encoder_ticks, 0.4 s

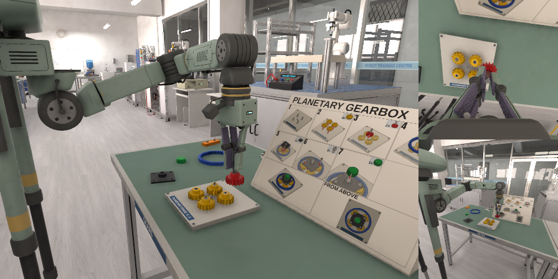R joints -3 108 84 98 72 93 76, 568 -378 136, 1 -1 -100, 14 -99 1, 9. Torso joints 618. Base. Camera 233 -858 354, 47 84 -27, 87 -49 0
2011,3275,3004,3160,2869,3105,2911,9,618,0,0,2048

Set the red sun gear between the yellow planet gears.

1886,3257,2995,3332,2871,3069,2899,7,618,0,0,2048
